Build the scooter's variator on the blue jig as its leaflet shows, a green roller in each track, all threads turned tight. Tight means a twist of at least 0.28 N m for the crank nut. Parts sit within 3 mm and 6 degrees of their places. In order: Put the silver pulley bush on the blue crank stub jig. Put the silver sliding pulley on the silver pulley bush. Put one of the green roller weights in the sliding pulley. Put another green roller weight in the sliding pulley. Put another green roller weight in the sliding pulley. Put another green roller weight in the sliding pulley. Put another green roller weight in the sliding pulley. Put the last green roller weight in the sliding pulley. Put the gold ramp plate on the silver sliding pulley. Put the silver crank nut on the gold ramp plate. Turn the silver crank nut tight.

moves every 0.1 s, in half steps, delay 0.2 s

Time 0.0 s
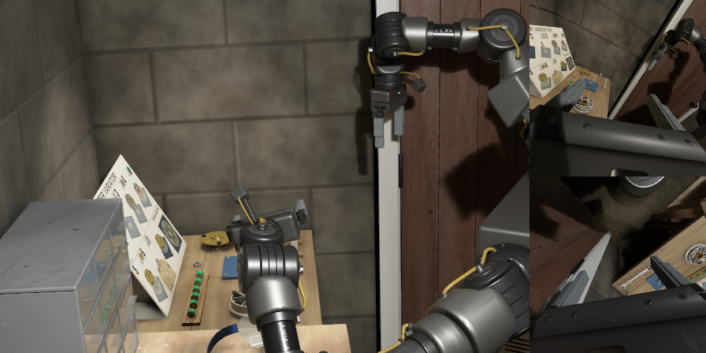C518 R568641735500600500449500414110e626578710 L495636613508507599597478494110e501675500

hold
R500498500 L500498500
R500490500e500490500 L500490500e500490500
R500480500e500480500 L500480500e500480500
R500470500e502470501 L500470500e501470498
R503464500e502464501 L501464498e501464498
R500454500e500456497 L500454500e499456502
R500446500e496452495 L500446500e498450503
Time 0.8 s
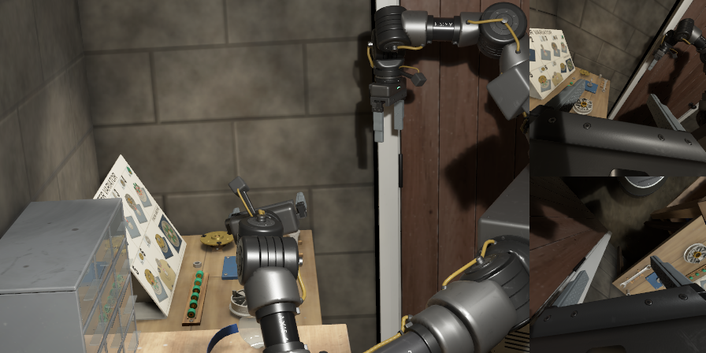C518 R568635735500600500449500414110e626572710 L495631613508507599597478494110e501669500

R500444500e495450494 L500444500e498448503
R501448498e498452496 L501448498e499450502
R500452500e498454499 L502454501e500454500
R500454500e500454500 L502454501e500454500
R502456501e500454500 L500456500e500454500
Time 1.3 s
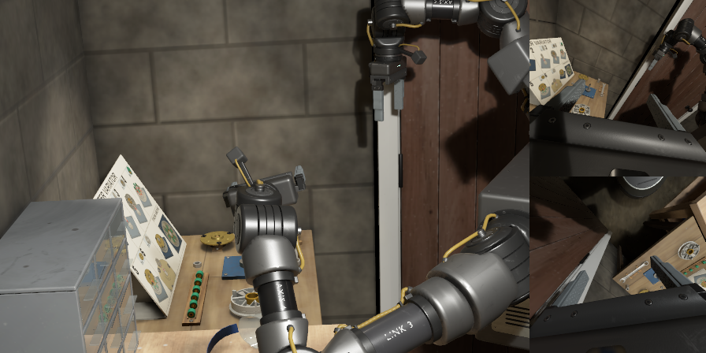C518 R568623735500600500449500414110e625563708 L495619613508507599597478494110e501659501

R500454500e501454498 L500454500e500454500
R500456500e502456501 L500456500e500456500
R500454500e500456500 L500454500e500454500
R502456501e500456500 L500456500e500456500
R500458500e500456500 L500456500e501458498
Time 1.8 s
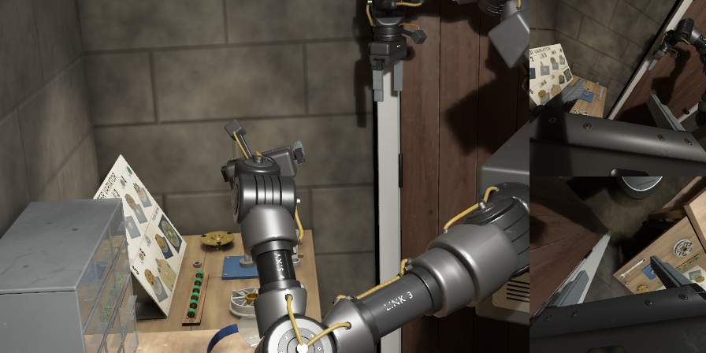C518 R568612735500600500449500414110e625551708 L495608613508507599597478494110e501648501

R500456500e500456500 L500456500e500456500
R500456500e500456500 L501456498e500456500
R500456500e502456501 L501458498e500458500
R500456500e502456501 L500456500e500456500
R500454500e500454500 L500454500e500454500
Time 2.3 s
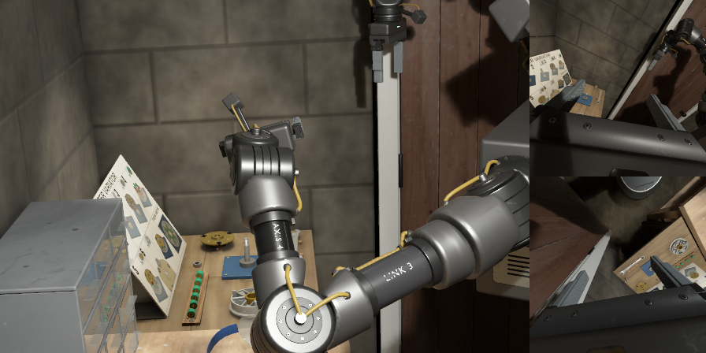C518 R568600735500600500449500414110e625538708 L495596613508507599597478494110e501635501

R502454501e500454500 L500452500e500452500
R500454500e502454501 L502454501e500454500
R500454500e502454501 L502454501e500454500
R500454500e500454500 L500454500e500454500
R503454500e500454500 L500454500e500454500
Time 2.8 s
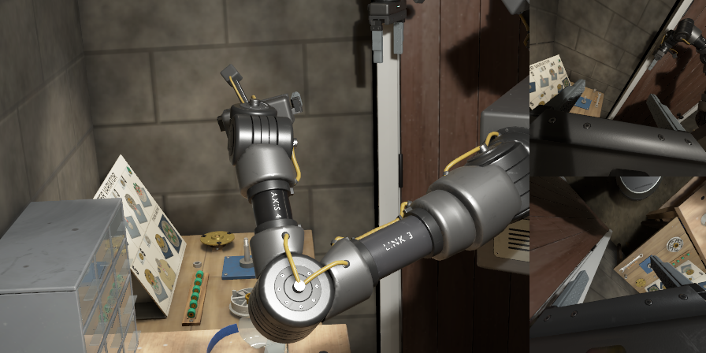C518 R568589735500600500449500414110e625529708 L495585613508507599597478494110e501625501

R501454498e500454500 L500454500e500454500
R500454500e500454500 L501454498e500454500
R500458500e500456503 L501458498e501456498
R500464500e504458508 L500464500e502460497
R500474500e505466509 L500474500e504468495
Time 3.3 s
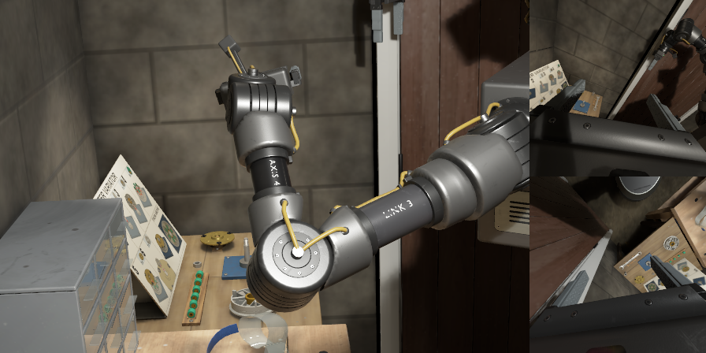C518 R568578735500600500449500414110e625517708 L495574613508507599597478494110e501614501

R500482500e504478505 L500482500e502480497
hold
hold
hold
hold
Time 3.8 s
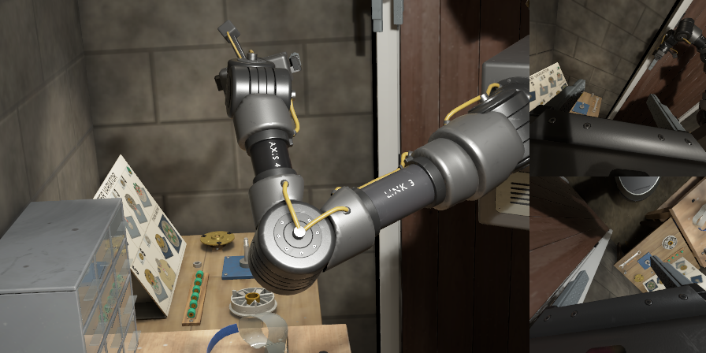C518 R568573735500600500449500414110e626510710 L495569613508507599597478494110e502607500

hold
hold
B500500503
B501500509
R500500500 B501500519
B502500530
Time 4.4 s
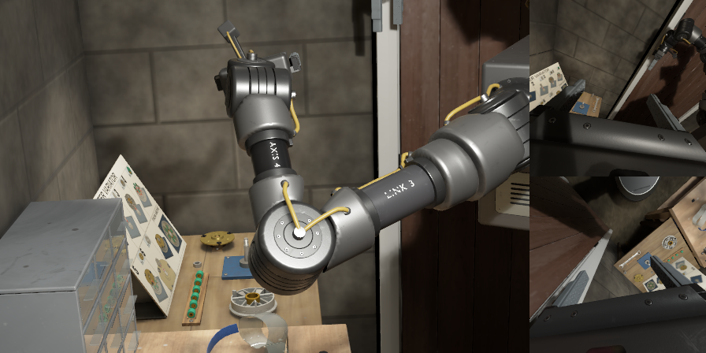C518 R567573735500600500449500414110e626510710 L495569613507507599597478494110e502607500

L498500496 B502500539
R496498495 B503500548
B504500556
B505500564
L500500497 B505500569
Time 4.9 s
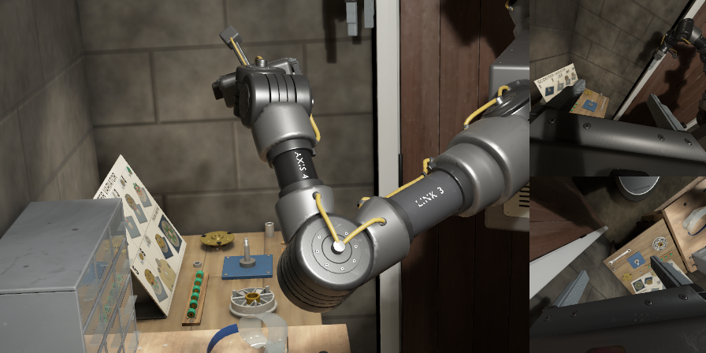C518 R548573726500600500461500408110e612510709 L492569596495507600597478507110e512607487

R498500499 L500500497 B505500575
B505500580
B505500583
B505501585
R501498498 B506501588
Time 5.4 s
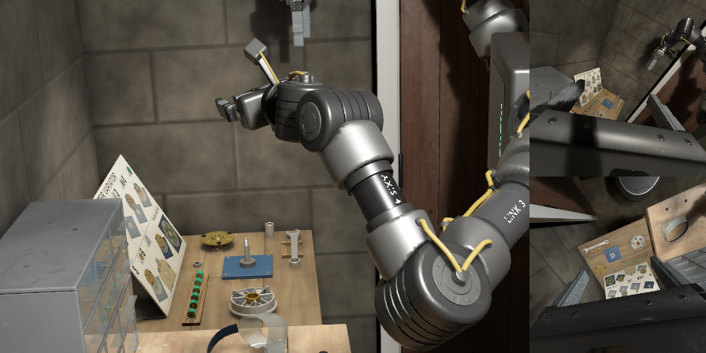C518 R514573702500600500486500401110e580510701 L493569560469507595592478532110e540607461

B506501587
B506501585
B505501583
B505501578
B505501574
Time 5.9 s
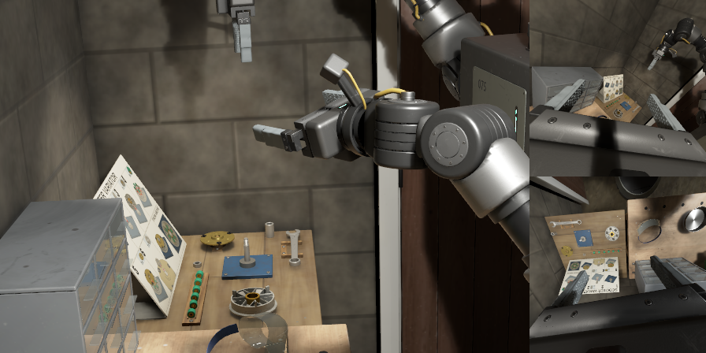C518 R483573662500600500516500401110e547510682 L507569521442507581578478558110e581607441

B505500568
R500500503 B504500561
B503500553
B503500546
B502500537
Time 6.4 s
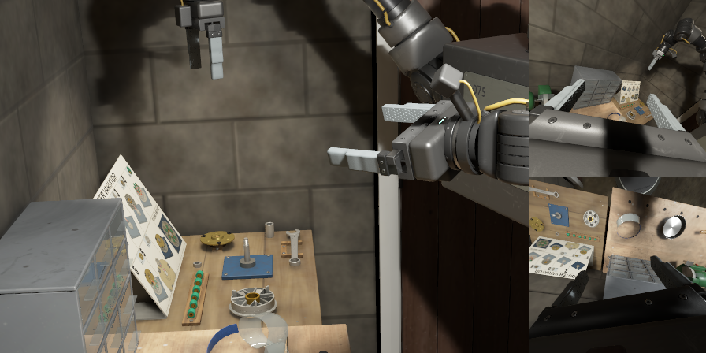C518 R469573625500600500540500408110e525510659 L526569494424507564562478575110e619607434

R502500504 L499498504 B502500527
B501500517
R500500507 L496500505
R498500506
hold
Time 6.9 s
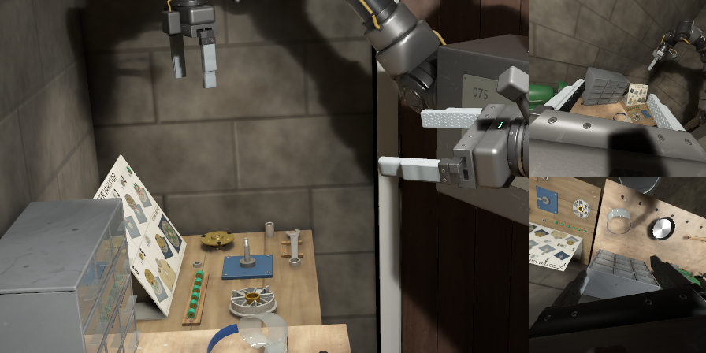C518 R466573608500600500549500413110e516510646 L536569484418507556554478582110e636607434

hold
hold
hold
hold
hold
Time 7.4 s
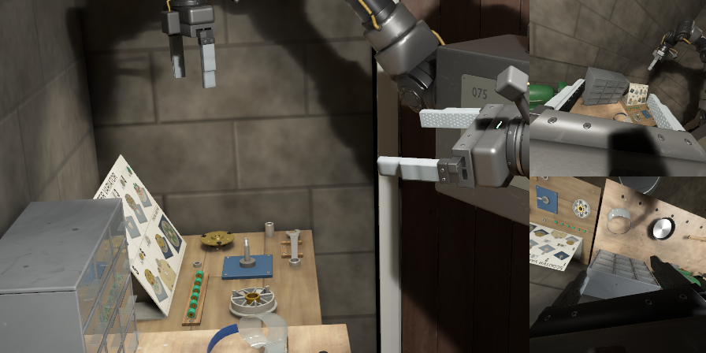C518 R465573609500600500549500413110e516510646 L535569485418507556554478581110e637607434

hold
R491530511496492502460
R484562518491484505460
R474594528484478508460
R468606531481474508460
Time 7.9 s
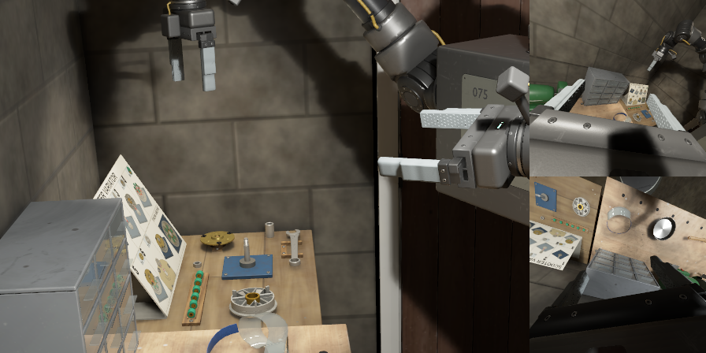C518 R464579610499600498554499416101e513513653 L536569484418507556554478581110e636607434

R467614533480472510460
R470612530481472511465e457600598
R474610530481472511500e461612596
R475608536481472511500e470618591
R477608543480472510500e484618589
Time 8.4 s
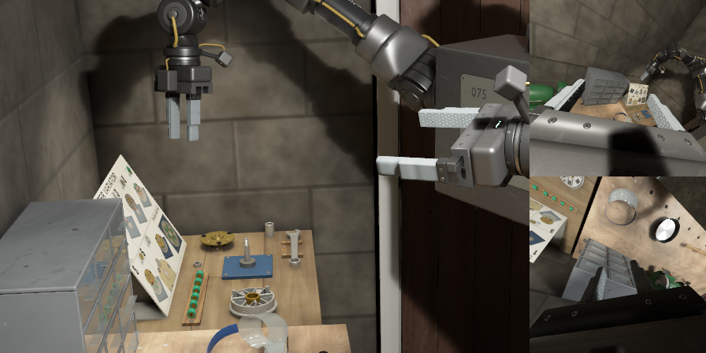C518 R457603617493598482570492429038e505530673 L535569485418507556554478581110e636607434

R481606551480472510500e495622585
R485602559484472511500e506614578
R489600567490472510500e514600567
R493594575505476509500e513568543
R496592583521480509500e509542525
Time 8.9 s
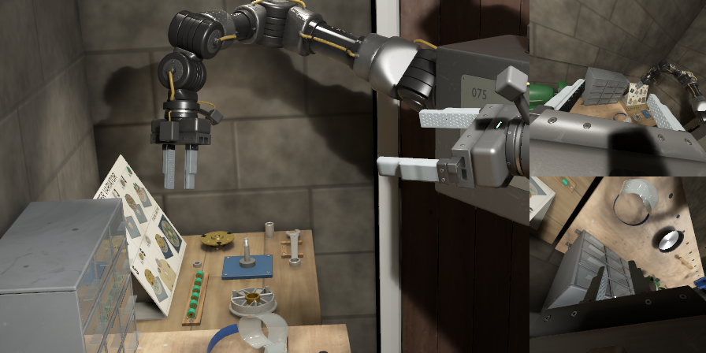C518 R452630629492594466586490450037e501559695 L535569485418507556554478581110e636607434

R502586590531482509500e506526515
R505582595533482510500
R509576603533482510500
R511570607531484509500
R511568610531484509500
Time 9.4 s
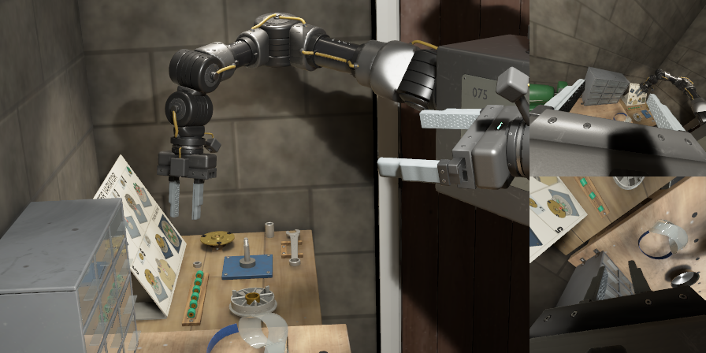C518 R452654654489598485594506468037e504573703 L535569484418507556554478581110e636607434

R513566608531484509500e524544531
R514564607531484509500
R513564608531484509500
R513564608529482508500
R513562608529482508500
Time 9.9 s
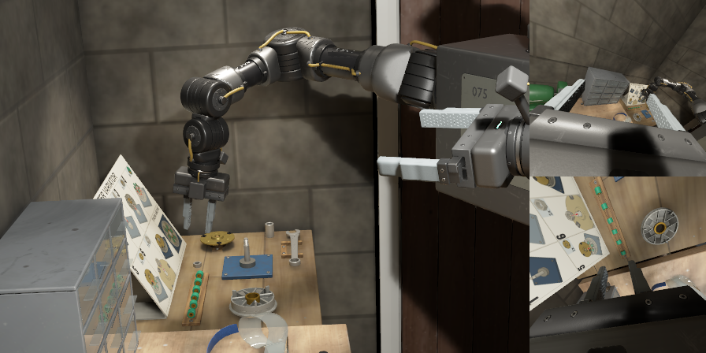C518 R455671681482598509597519485037e511582711 L535569485418507556554478581110e637607434

R513562608531484509500e536530525
R514560609531484509500
R517556612531484509500
R521550610530482510500
R530544612531482509500
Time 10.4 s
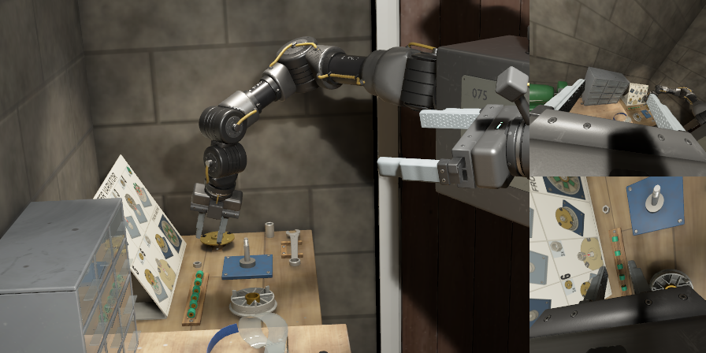C518 R459686709473591531596526506037e519589717 L535569485418507556554478581110e636607434

R536536614529484508500e539504528
R543528611523488500500e537496524
R551520610515492494500e536492522
R558512608511494489500
R564504607511494489500
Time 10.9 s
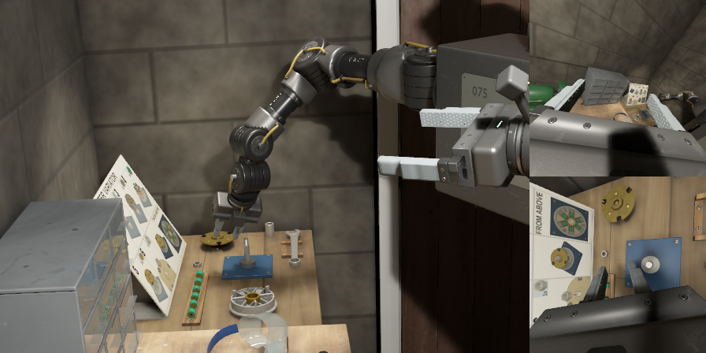C518 R467694734467583545594526522037e527590722 L535569485418507556554478582110e637607434

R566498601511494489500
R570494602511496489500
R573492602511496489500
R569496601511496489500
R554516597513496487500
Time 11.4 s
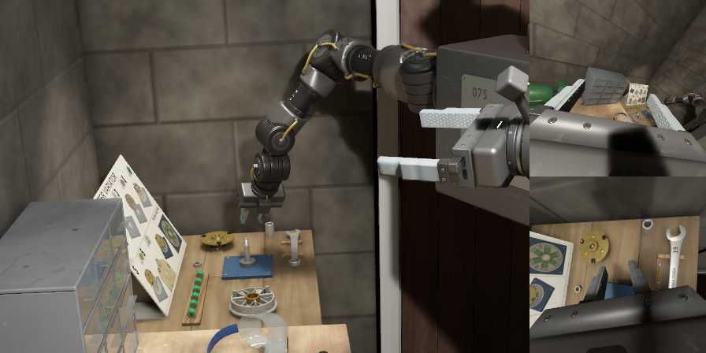C518 R483695760473581552595513529037e537586728 L535569485418507556554478581110e636607434

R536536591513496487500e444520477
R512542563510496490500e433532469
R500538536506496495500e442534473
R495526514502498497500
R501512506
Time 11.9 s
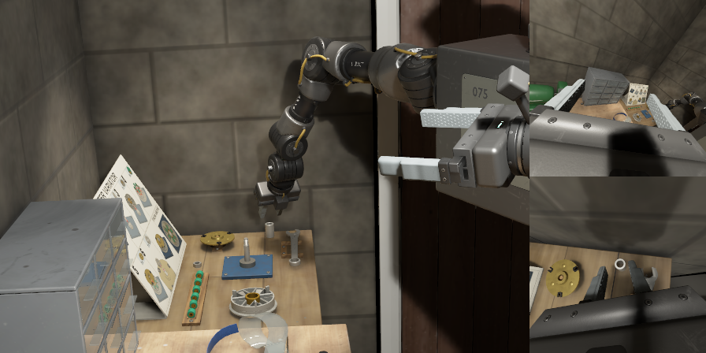C518 R493701781479578559594501533037e532588725 L535569485418507556554478582110e637607434

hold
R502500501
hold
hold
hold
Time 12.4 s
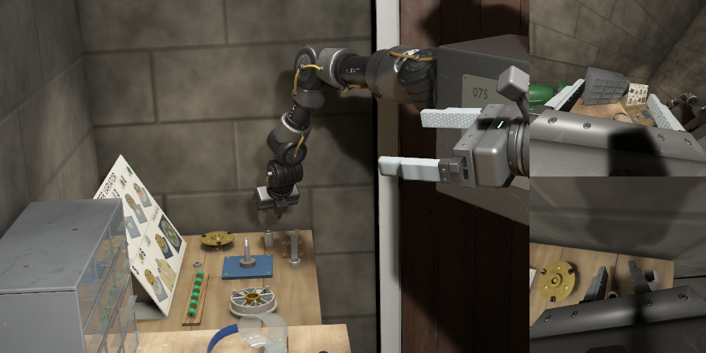C518 R493703783479578559594500533037e527592722 L535569485418507556554478581110e637607434

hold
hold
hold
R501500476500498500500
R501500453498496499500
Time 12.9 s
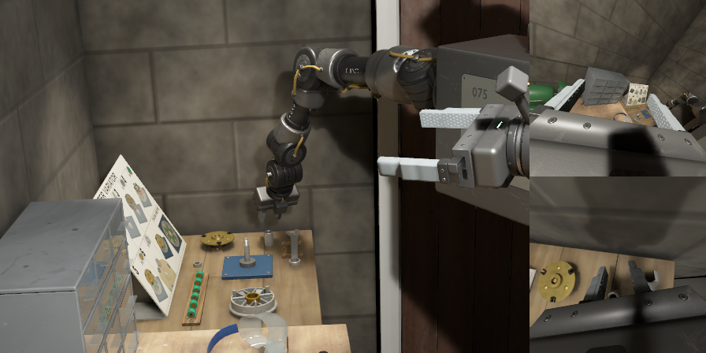C518 R493703783479578559594500533037e527592722 L535569485418507556554478581110e637607434

R500500437496494499500
R501500440496494499500e506482505 Le500502500
R501500453
R502502468498498499500
R497502480
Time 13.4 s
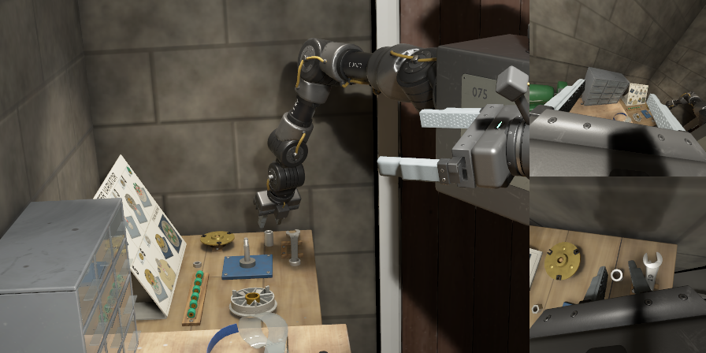C518 R493703770477579557593500537037e530588724 L535569485418507556554478581110e636607434

R500500490498498499500
hold
hold
hold
R500500500
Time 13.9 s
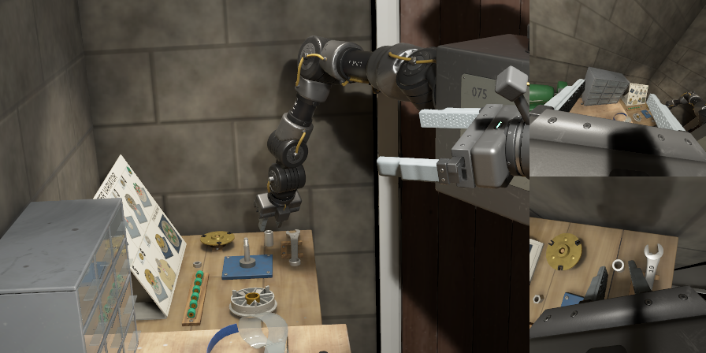C518 R493703767477580556592500538037e530588724 L535569485418507556554478581110e636607434

hold
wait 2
R495514509
R491526518
R491534518
R495532514
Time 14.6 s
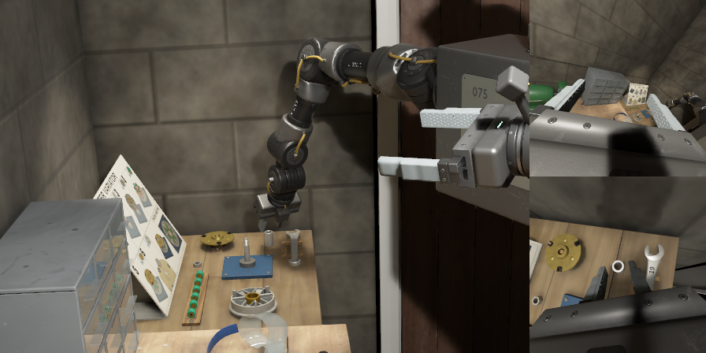C518 R492706769477580556592500538037e528590723 L535569485418507556554478581110e636607434

R498530506
R500524503500500500462
R501514498
R501506498
hold
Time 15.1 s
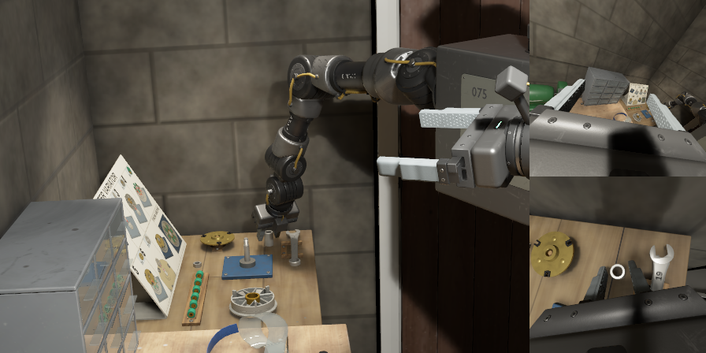C518 R491712771477580555592500538037e524596720 L535569485418507556554478582110e636607434

hold
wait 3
R500464500500494500500
R498426496500488500500
R496394489502482501500
R492394468500476500500
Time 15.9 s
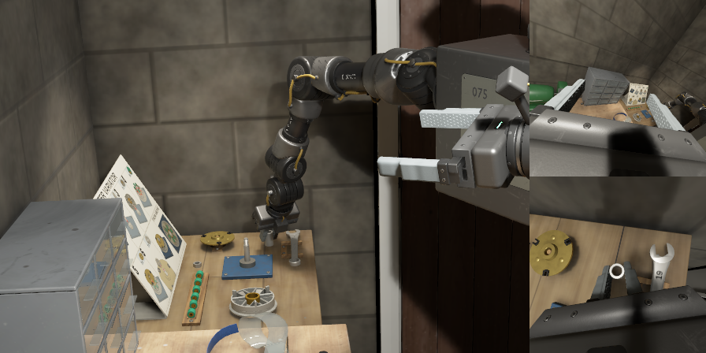C518 R491709771476580555592500540022e528590723 L535569485418507556554478582110e636607434

R484418435500472500500
R476452403500472500500
R469482383500474500500
R468492382500476500500
R472496385500478500500
